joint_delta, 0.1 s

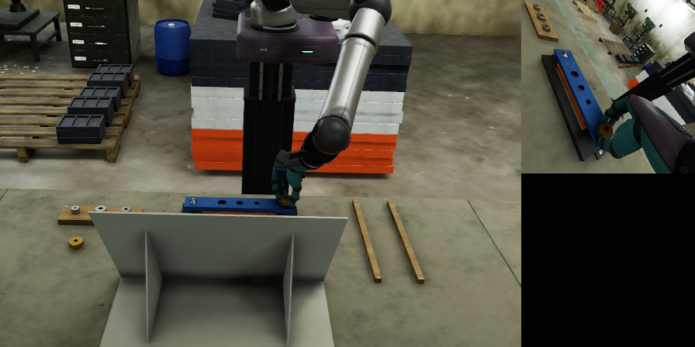R joints -35 88 -51 64 39 82 137, 535 25 73, 0 0 -100, -84 -55 0, 24, tips 14 27 124, 24 66 125, 6 66 126, -10 43 56, -22 42 51. Torso joints 861. Base. Camera 1648 -75 771, -87 3 -49, 1 100 4

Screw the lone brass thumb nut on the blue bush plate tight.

R501500500499500499498505t500497500i500504500m500504500r500500500l500500500 B500500500
